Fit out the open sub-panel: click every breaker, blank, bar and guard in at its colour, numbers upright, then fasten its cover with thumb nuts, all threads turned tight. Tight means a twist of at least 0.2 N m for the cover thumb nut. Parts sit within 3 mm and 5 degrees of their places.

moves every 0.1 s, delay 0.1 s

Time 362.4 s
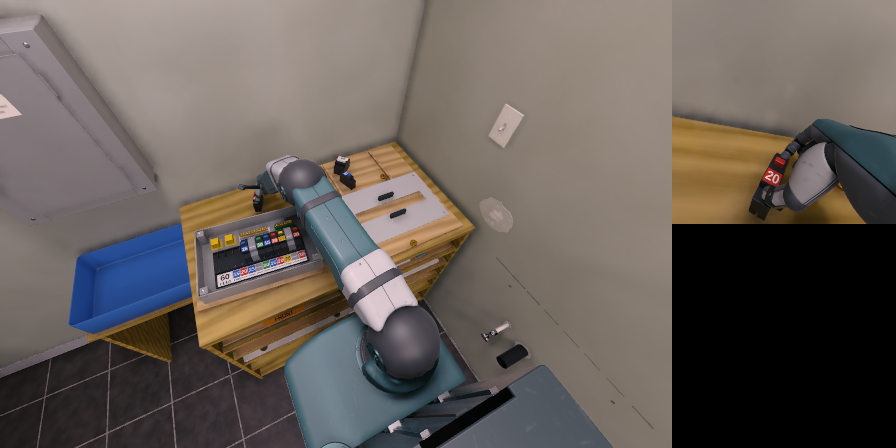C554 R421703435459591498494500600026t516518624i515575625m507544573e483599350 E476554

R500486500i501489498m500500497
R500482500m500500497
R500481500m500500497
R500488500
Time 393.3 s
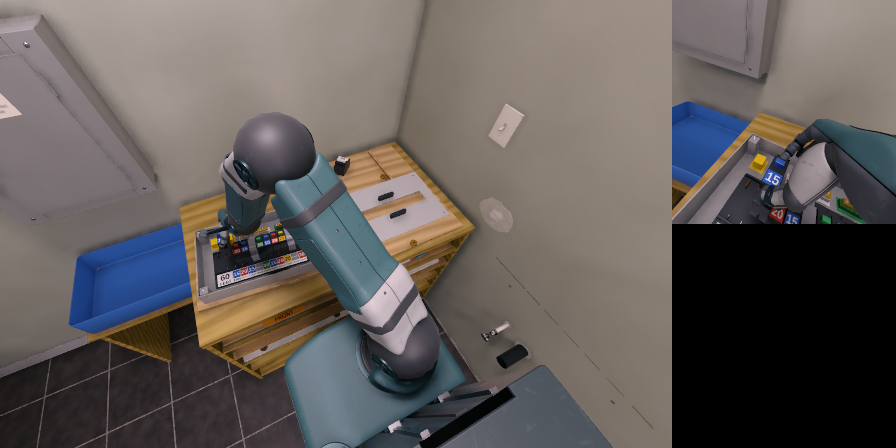C554 R411678367459590485467500594026t517518624i515574625m506545563e480557319 E476554

R500520498
R500508499
hold
hold
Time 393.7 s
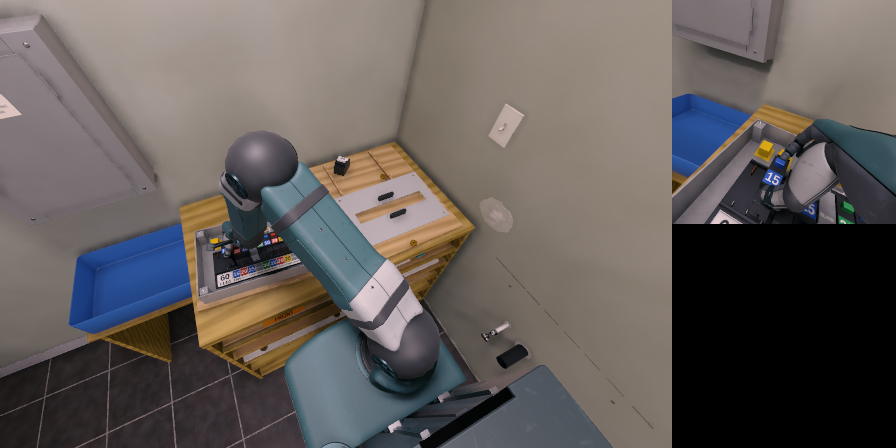C554 R410688366459590485466500594026t517518624i515574625m506545563e475564323 E476554

hold
R502504501501500500500
R504508502501499499500
R503511501501499499500
R502511500
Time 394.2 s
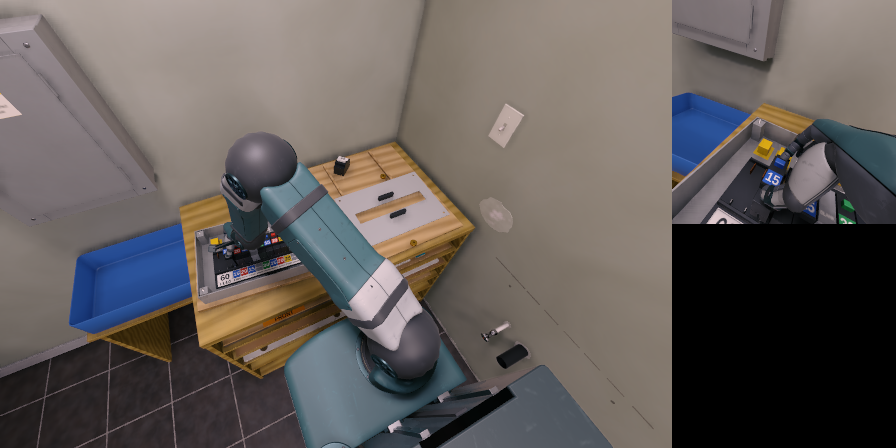C554 R411690367459590486466499594026t517518624i515574625m506545563e474565324 E476554

R501507500
hold
hold
R501507500
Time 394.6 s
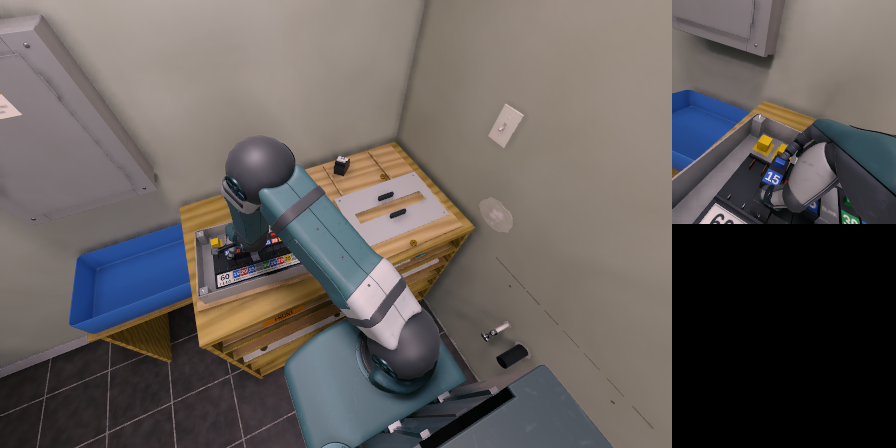C554 R411693367459590486465499594026t518518624i515574625m506545563e473567325 E476554

R501512500
R501514500
R501514500t498511499
R501513500
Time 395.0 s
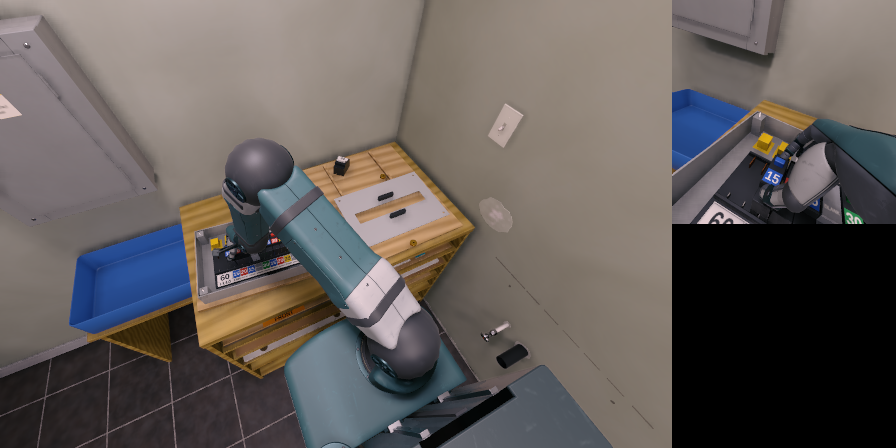C554 R411695367459590487465498594026t519518624i515574625m506545563e472569326 E476554

R501512500
R501508500
R501503500
R501502501
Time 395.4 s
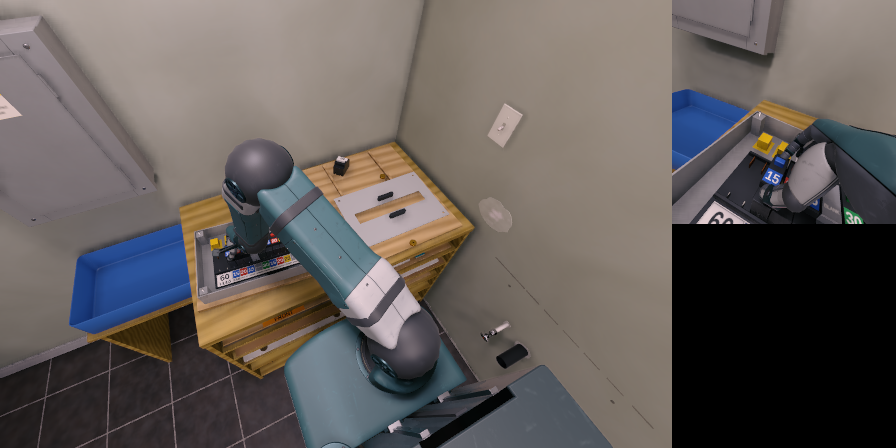C554 R411695367459590486465498594026t519518624i516574625m506545563e472569326 E476554

R501501501
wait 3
Rt499506499i500494499
Rt501500500i500499500
Rt500498500i500502500
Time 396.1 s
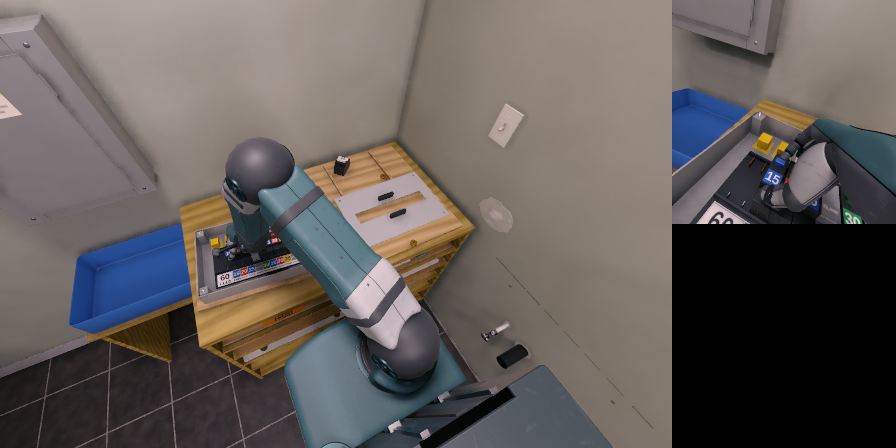C554 R411694367459590486465499594026t518518624i515574625m506545563e473568325 E476554

Rt500496500i500504500
Rt499494500i500507500m500499503
Rt498494500i500507500m500499506
Rt497494500i500507500m500500507
Rt496495500i500503500m500500506
